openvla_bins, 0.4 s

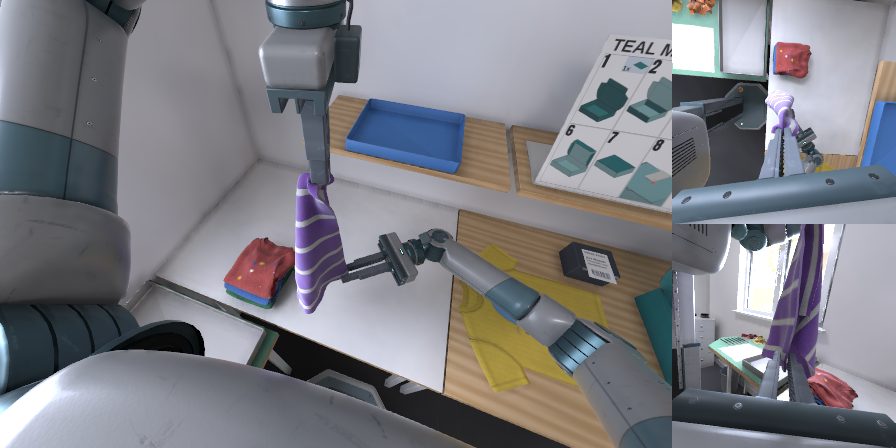R 22 124 612, -95 26 -15, -30 -75 58, 14. L -21 -73 336, 1 59 81, 13 -80 58, 3. Base. Head 18 52. Camera 1598, 0 -61 -79

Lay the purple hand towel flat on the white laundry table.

127 128 127 127 128 128 2 128 128 128 128 128 128 0 128 128 128 128 128
